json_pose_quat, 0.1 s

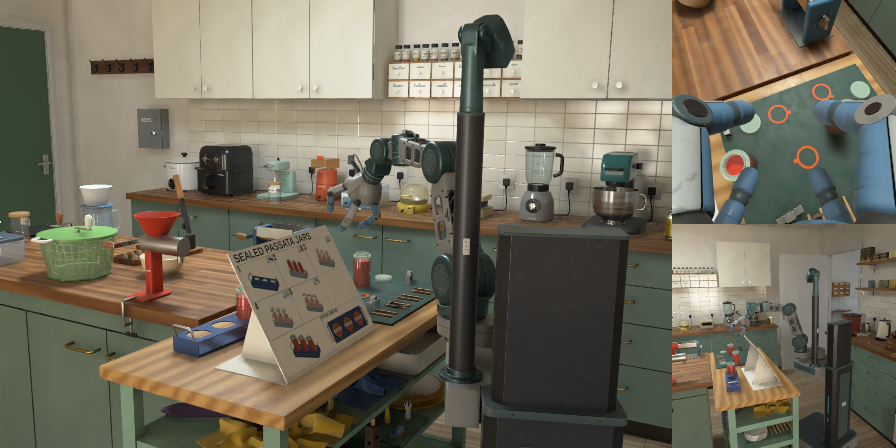R 533 487 262, 46 47 -75, 14 -87 -46, 83, tips 0 -51 157, 51 0 157, 0 51 157, -52 0 157. Base. Camera -1422 201 578, 97 16 -17, 16 -99 1
{"arm": {"position": [0.533, 0.487, 0.262], "rotation": [0.251, -0.935, -0.009, -0.249], "gripper": 0.083, "thumb": [0.000, -0.051, 0.157], "index": [0.051, 0.000, 0.157], "middle": [0.000, 0.051, 0.157], "ring": [-0.052, 0.000, 0.157]}, "base": [0.000, 0.000, 0.000]}

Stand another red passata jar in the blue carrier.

{"arm": {"position": [0.512, 0.502, 0.233], "rotation": [0.239, -0.941, -0.027, -0.238], "index": [0.052, 0.000, 0.157]}}
